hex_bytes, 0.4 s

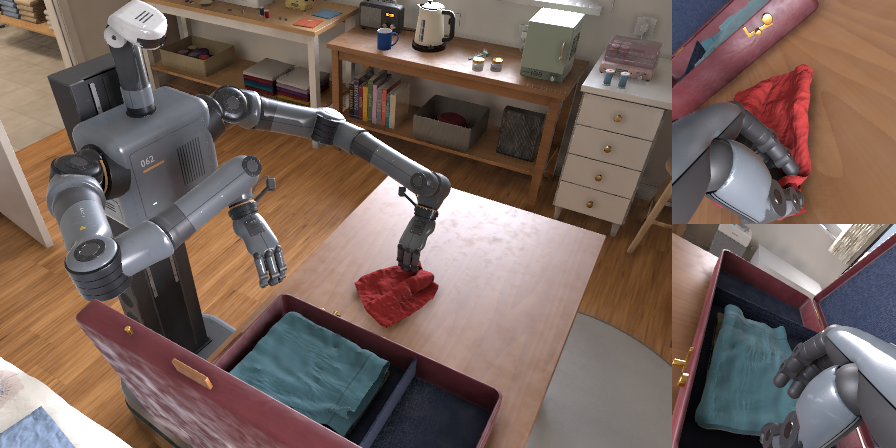R -159 850 914, 4 100 -7, 53 -8 -85, 36, tips 17 20 123, 26 73 125, 6 73 124, -15 73 121. L 179 1036 1145, -1 100 1, 48 0 87, 11, tips 16 -30 124, 25 -59 126, 6 -58 125, -14 -59 121. Base. Camera 1054, -1 62 79, 100 2 0

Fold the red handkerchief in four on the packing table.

800800800800800800A0C800800800800800800800800800800800800800800800800800800FFD7FF7AF7F87F78557F28008517FF80784D802800800800
